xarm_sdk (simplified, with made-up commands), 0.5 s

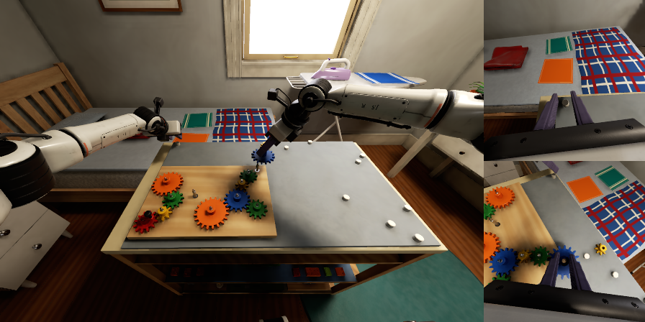R 597 -132 116, 33 33 -88, 72 -69 1, 24. L 807 235 59, 69 0 -72, 0 -100 0, 33. Base. Camera 152 -8 490, 73 -8 -68, -10 -99 0
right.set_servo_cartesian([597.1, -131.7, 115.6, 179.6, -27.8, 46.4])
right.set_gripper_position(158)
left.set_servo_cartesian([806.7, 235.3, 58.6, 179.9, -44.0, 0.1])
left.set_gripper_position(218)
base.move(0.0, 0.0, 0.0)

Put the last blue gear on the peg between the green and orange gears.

right.set_servo_cartesian([549.2, -26.2, 123.6, 179.8, -28.2, 54.3])
right.set_gripper_position(1)
left.set_servo_cartesian([806.6, 235.0, 59.1, 180.0, -44.0, 0.1])
